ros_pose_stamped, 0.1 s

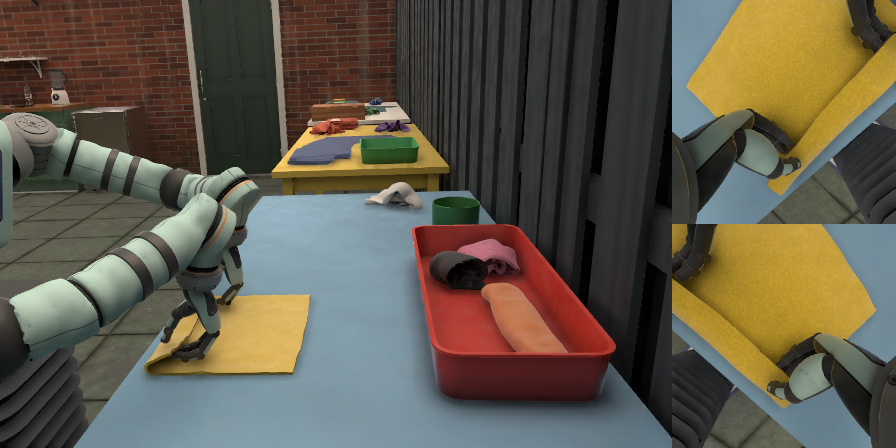R 460 -89 28, -76 1 -65, 65 -1 -76, 15, tips 13 26 104, 18 53 105, 4 53 105. L 460 80 28, -76 1 -65, -65 1 76, 15, tips 12 -25 104, 18 -53 105, 4 -53 105. Base. Camera 740 -810 425, -4 96 -29, 100 3 -4
right_pose: {position: {x: 0.4605, y: -0.0888, z: 0.0280}, orientation: {x: -0.649, y: -0.637, z: 0.293, w: 0.296}}
right_gripper: {position: 0.0150}
right_thumb: {thumb_x: 0.0126, thumb_y: 0.0255, thumb_z: 0.1041}
right_index: {index_x: 0.0179, index_y: 0.0532, index_z: 0.1052}
right_middle: {middle_x: 0.0037, middle_y: 0.0530, middle_z: 0.1050}
left_pose: {position: {x: 0.4597, y: 0.0802, z: 0.0282}, orientation: {x: 0.637, y: -0.649, z: -0.298, w: 0.292}}
left_gripper: {position: 0.0151}
left_thumb: {thumb_x: 0.0123, thumb_y: -0.0253, thumb_z: 0.1044}
left_index: {index_x: 0.0176, index_y: -0.0532, index_z: 0.1052}
left_middle: {middle_x: 0.0036, middle_y: -0.0529, middle_z: 0.1051}
base: {forward: 0.0000, left: 0.0000, turn_left: 0.000}

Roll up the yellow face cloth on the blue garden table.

right_pose: {position: {x: 0.4631, y: -0.0887, z: 0.0282}, orientation: {x: -0.653, y: -0.636, z: 0.288, w: 0.294}}
right_gripper: {position: 0.0157}
right_thumb: {thumb_x: 0.0126, thumb_y: 0.0253, thumb_z: 0.1041}
right_index: {index_x: 0.0180, index_y: 0.0531, index_z: 0.1052}
right_middle: {middle_x: 0.0036, middle_y: 0.0534, middle_z: 0.1051}
left_pose: {position: {x: 0.4630, y: 0.0809, z: 0.0285}, orientation: {x: 0.638, y: -0.650, z: -0.294, w: 0.288}}
left_gripper: {position: 0.0156}
left_thumb: {thumb_x: 0.0125, thumb_y: -0.0250, thumb_z: 0.1040}
left_index: {index_x: 0.0176, index_y: -0.0534, index_z: 0.1052}
left_middle: {middle_x: 0.0036, middle_y: -0.0531, middle_z: 0.1052}
